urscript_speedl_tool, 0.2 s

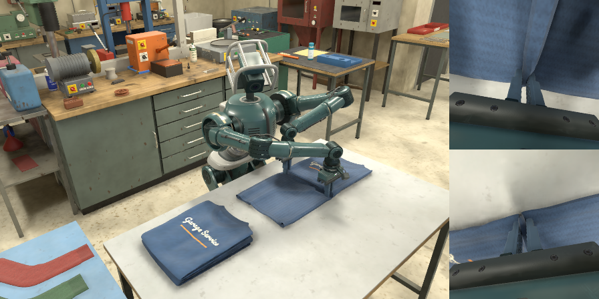R 409 907 1246, 1 100 0, -79 0 -61, 10. L 259 906 1437, 0 100 -1, -79 -1 -61, 9. Base. Camera 1724, -2 48 88, 100 4 0

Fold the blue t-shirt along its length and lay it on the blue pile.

speedl(in_tool([-0.002, 0.000, 0.000, 0.00, 0.00, 0.00]), a=5) # right
rq_move(234) # right
speedl(in_tool([0.000, -0.001, 0.000, 0.01, -0.01, 0.00]), a=5) # left
rq_move(234) # left
set_base([0.000, 0.000, 0.00])
